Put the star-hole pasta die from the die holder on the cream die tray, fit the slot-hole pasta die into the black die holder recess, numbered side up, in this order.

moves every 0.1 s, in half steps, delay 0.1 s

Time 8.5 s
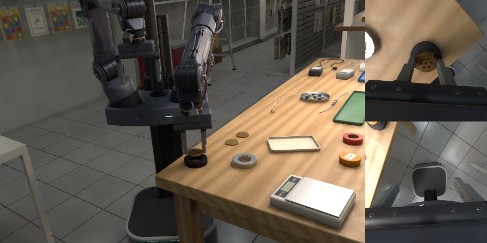C522 R460568517500600500400500503110e415496581 L500614475500600500400500503044e519523544

hold
hold
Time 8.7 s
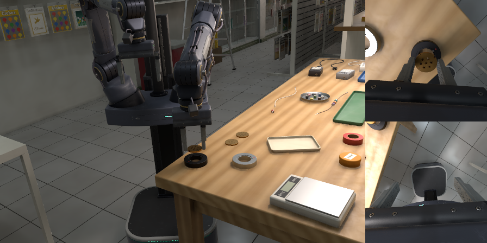C522 R460568517500600500400500503110e415496581 L500612475500600500400500503044e519523545

hold
L523500508
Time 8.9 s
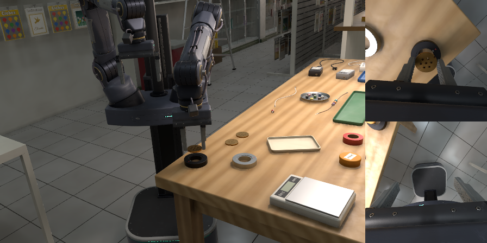C522 R460568517500600500400500503110e415496581 L500612475500600500400500503044e518523545

L547500514
L573498519
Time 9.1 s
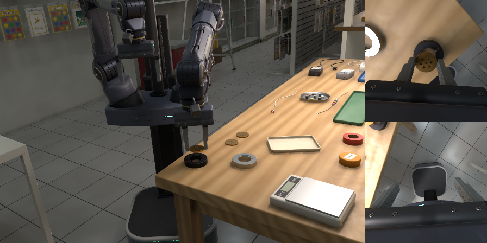C522 R460568517500600500400500503110e415496581 L507613476500600500400500503044e521522546

L587498521
L594500522
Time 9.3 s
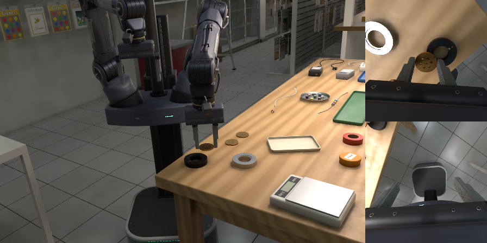C522 R460568517500600500400500503110e415496581 L514613478500600500400500503044e526520548

L593500524
L594500525
